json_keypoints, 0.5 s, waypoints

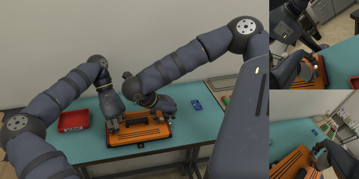R 447 -42 51, 0 0 -100, 7 -100 0, 23, tips 15 28 124, 24 66 126, 6 66 125, -10 40 66, -21 39 60. L 488 138 51, 0 -1 -100, 100 4 0, 23, tips 15 -27 124, 24 -66 126, 7 -65 125, -10 -40 66, -21 -39 60. Base. Camera 19 194 608, 72 -24 -65, -36 -93 -6
{"right": {"points": [446.6, -42.6, 171.4, 445.4, -21.1, 51.5, 448.3, -63.8, 51.4], "thumb": [14.7, 27.9, 124.3], "index": [23.9, 65.7, 125.6], "middle": [6.5, 65.6, 125.0], "ring": [-9.7, 40.1, 65.8], "little": [-21.5, 39.0, 59.6]}, "left": {"points": [487.6, 139.2, 171.1, 509.6, 139.3, 51.1, 466.2, 137.4, 51.0], "thumb": [14.8, -27.3, 124.3], "index": [23.8, -66.2, 125.7], "middle": [6.6, -65.4, 124.8], "ring": [-9.8, -40.5, 65.8], "little": [-21.2, -38.8, 59.7]}, "base": [0.0, 0.0, 0.000]}

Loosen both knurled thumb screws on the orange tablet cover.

{"right": {"points": [446.6, -43.3, 171.0, 446.0, -27.9, 51.1, 448.6, -56.9, 50.9], "thumb": [14.8, 34.4, 124.3], "index": [23.9, 56.4, 125.7], "middle": [6.5, 58.0, 125.1], "ring": [-9.8, 40.1, 65.4], "little": [-21.7, 38.9, 59.4]}, "left": {"points": [487.9, 138.8, 170.8, 502.9, 139.1, 50.9, 473.6, 137.2, 50.8], "thumb": [14.9, -33.8, 124.3], "index": [23.8, -56.9, 125.8], "middle": [6.6, -57.1, 125.8], "little": [-20.9, -38.7, 59.8]}}
